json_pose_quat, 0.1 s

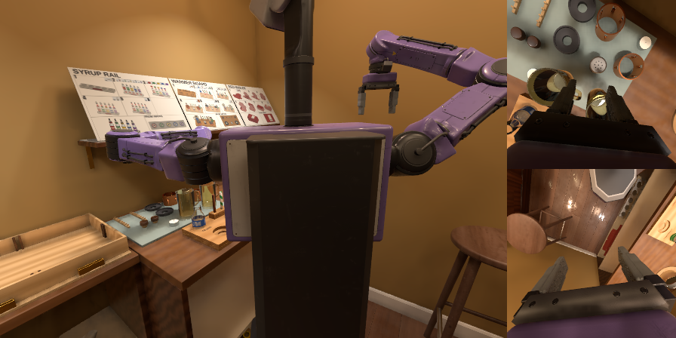R 378 -313 424, 0 0 -100, 0 100 0, 94. L 495 424 151, 8 30 -95, 96 -27 -1, 56. Base. Camera -479 62 428, 97 8 -23, 7 -100 -4
{"right": {"position": [0.378, -0.313, 0.424], "rotation": [0.001, -0.001, 1.000, 0.001], "gripper": 0.094}, "left": {"position": [0.495, 0.424, 0.151], "rotation": [0.098, -0.787, -0.597, -0.122], "gripper": 0.056}, "base": [0.000, 0.000, 0.000]}

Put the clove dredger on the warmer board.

{"right": {"position": [0.379, -0.313, 0.424], "rotation": [0.000, -0.001, 1.000, 0.001]}, "left": {"position": [0.516, 0.460, 0.117], "rotation": [0.071, -0.781, -0.614, -0.088]}}
